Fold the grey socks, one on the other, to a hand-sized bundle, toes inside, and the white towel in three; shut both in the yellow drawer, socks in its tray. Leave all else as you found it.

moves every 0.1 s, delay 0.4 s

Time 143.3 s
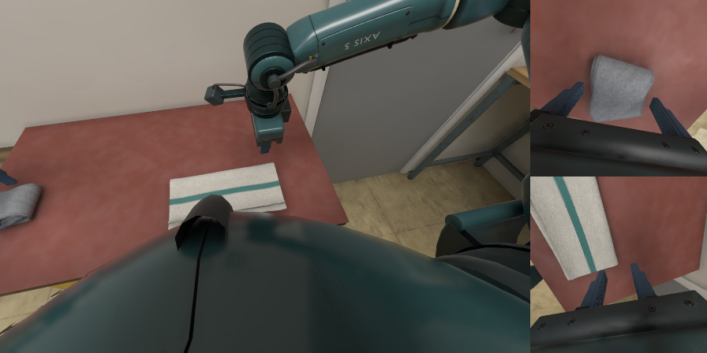C556 R498590333495597524480475595040e572514321 L346615306500600499532499405110e366538237

L500502500500500500460
R499500500 L500502500500500500460
L500502500500500500460
L500502500500500501460
L500502500500500501490
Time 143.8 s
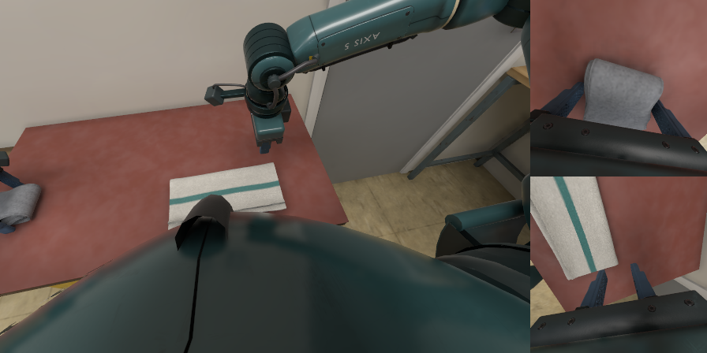C556 R497590333495597524480475595040e572514322 L346621307500600500532500405109e366540239

L500502500500500500490
L499502500500500500490
L499502499500500500490
L499502500500500500490
L499502500500500500490
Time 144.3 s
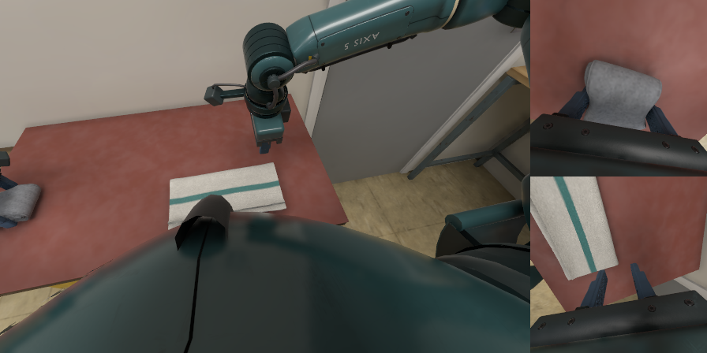C556 R497590333495597524480475595040e572514321 L346621307499600500532500405081e366540239

L500502500500500500490
L499502500500500500490
L500502500500500500490
L499502500500500500490
L500502500500500500490
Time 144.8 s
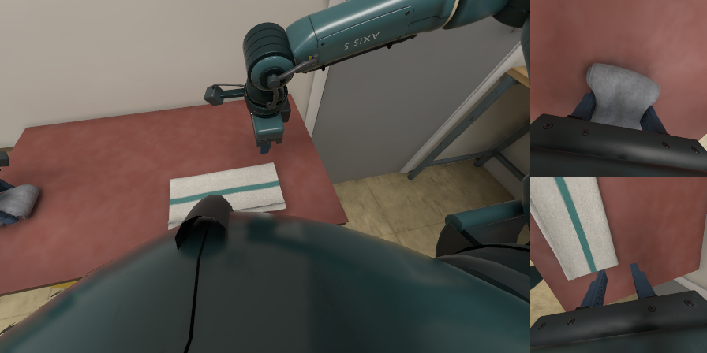C556 R497590333495597524480475595040e572514322 L346621307500600500532500405055e366540239

L500502500500500500490
L500502500500500501490
L500502501500500501490
L500502501500500500490
L499502501500500500490
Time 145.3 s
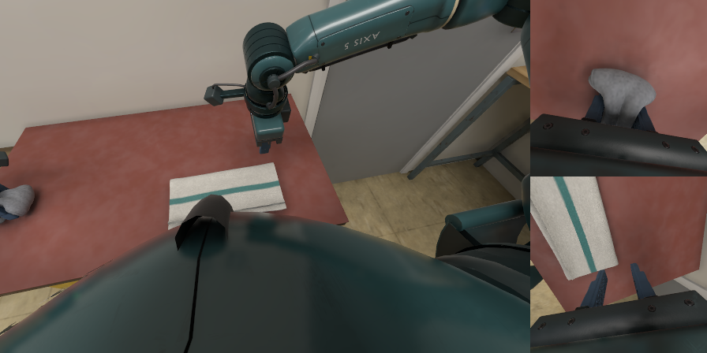C556 R497590333495597524480475595040e572514321 L346621307500600500532500405034e366540239

hold
hold
hold
L500502500500500500490
hold
L500502500500500500490
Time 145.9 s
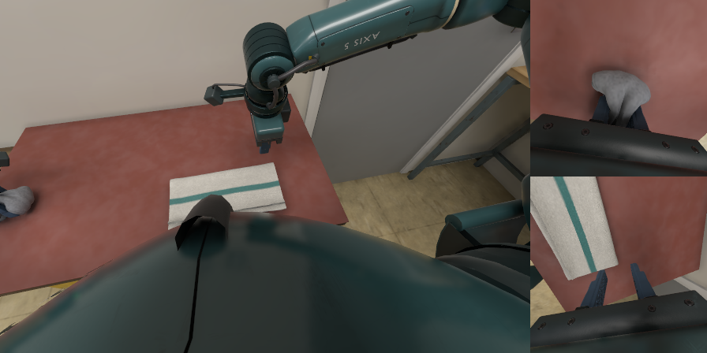C556 R497590333495597524480475595040e572514322 L346621307499600500532500405022e366540239

L500502500500500500490
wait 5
L500487501e499493498
L500471501500501500500e498488494
L504463499500502500500
L512468494500502499500
L525475488500502499500
L537480483500502500500
L544483480500503500500
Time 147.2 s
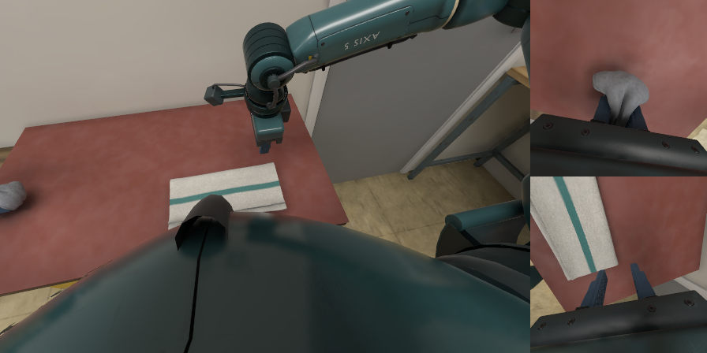C556 R497590333495597524480475595040e572514321 L346614307499600500531500405021e366537238

L546486478
L548487477500502499500
L548487477500502499500
L548486478499502499500
L548487478499502500500
